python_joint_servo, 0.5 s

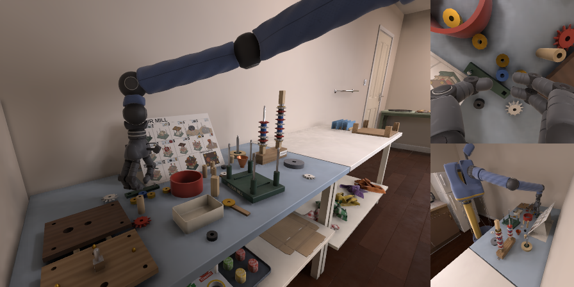R joints 62 63 -77 70 -73 -5 31, 746 -695 46, 2 4 -100, 45 89 5, 34, tips 0 -29 158, 15 27 160, -15 27 160. Torso joints 797. Base. Camera 608 9 376, -19 -95 -25, -98 20 -1
arm.servo_j([1.084, 1.105, -1.339, 1.220, -1.277, -0.091, 0.535])
arm.gripper.move(0.034)
arm.move_thumb(0.000, -0.029, 0.158)
arm.move_index(0.015, 0.027, 0.160)
arm.move_middle(-0.015, 0.027, 0.160)
torso.move(0.797)
base.move(0.000, 0.000, 0.000)

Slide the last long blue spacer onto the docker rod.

arm.servo_j([1.071, 1.102, -1.340, 1.215, -1.262, -0.092, 0.532])
arm.gripper.move(0.028)
arm.move_thumb(0.000, -0.025, 0.157)
arm.move_index(0.015, 0.024, 0.159)
arm.move_middle(-0.015, 0.024, 0.159)
